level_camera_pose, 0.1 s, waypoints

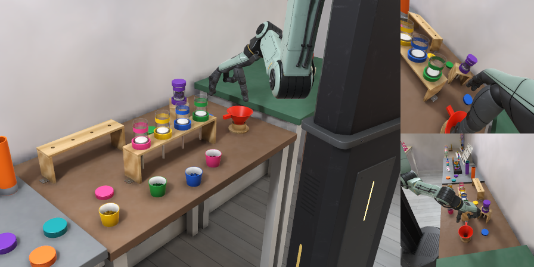R 115 575 1409, -1 100 0, -89 0 45, 113, tips 19 -10 148, 31 122 150, 8 122 150, -13 48 80. Camera 733, 1 47 89, 100 -2 0
R529644602499600500411500545113t500500500i500500500m500500500r500500500

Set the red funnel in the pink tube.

R540655608500600500411500545113t500500501m500499500
